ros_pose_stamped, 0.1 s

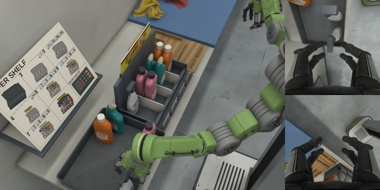R 240 -542 211, 1 0 -100, -70 71 0, 50, tips 19 -33 146, 18 33 147, -18 33 147, -18 -33 146. L 442 508 244, 26 -1 -97, -96 7 -26, 42, tips 18 29 147, 18 -29 147, -18 -29 147, -18 30 147. Base. Camera 202 915 1311, 26 -55 -79, -91 -42 0
right_pose: {position: {x: 0.2396, y: -0.5425, z: 0.2113}, orientation: {x: -0.379, y: 0.925, z: 0.000, w: 0.005}}
right_gripper: {position: 0.0499}
right_thumb: {thumb_x: 0.0185, thumb_y: -0.0328, thumb_z: 0.1461}
right_index: {index_x: 0.0184, index_y: 0.0332, index_z: 0.1466}
right_middle: {middle_x: -0.0184, middle_y: 0.0332, middle_z: 0.1466}
right_ring: {ring_x: -0.0184, ring_y: -0.0331, ring_z: 0.1463}
left_pose: {position: {x: 0.4424, y: 0.5076, z: 0.2437}, orientation: {x: -0.677, y: 0.725, z: -0.093, w: 0.089}}
left_gripper: {position: 0.0422}
left_thumb: {thumb_x: 0.0182, thumb_y: 0.0289, thumb_z: 0.1469}
left_index: {index_x: 0.0184, index_y: -0.0293, index_z: 0.1468}
left_middle: {middle_x: -0.0184, middle_y: -0.0289, middle_z: 0.1470}
left_ring: {ring_x: -0.0184, ring_y: 0.0295, ring_z: 0.1465}
base: {forward: 0.0000, left: 0.0000, turn_left: 0.000}

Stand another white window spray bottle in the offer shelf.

right_pose: {position: {x: 0.2521, y: -0.5365, z: 0.2115}, orientation: {x: -0.380, y: 0.925, z: 0.000, w: -0.003}}
right_gripper: {position: 0.0501}
right_thumb: {thumb_x: 0.0185, thumb_y: -0.0329, thumb_z: 0.1461}
right_index: {index_x: 0.0184, index_y: 0.0333, index_z: 0.1465}
right_middle: {middle_x: -0.0184, middle_y: 0.0334, middle_z: 0.1465}
right_ring: {ring_x: -0.0184, ring_y: -0.0332, ring_z: 0.1462}
left_pose: {position: {x: 0.4550, y: 0.5134, z: 0.2346}, orientation: {x: -0.678, y: 0.725, z: -0.091, w: 0.081}}
left_gripper: {position: 0.0418}
left_thumb: {thumb_x: 0.0182, thumb_y: 0.0287, thumb_z: 0.1469}
left_index: {index_x: 0.0184, index_y: -0.0296, index_z: 0.1469}
left_middle: {middle_x: -0.0184, middle_y: -0.0295, middle_z: 0.1469}
left_ring: {ring_x: -0.0184, ring_y: 0.0298, ring_z: 0.1465}
base: {forward: 0.0023, left: 0.0010, turn_left: 0.000}
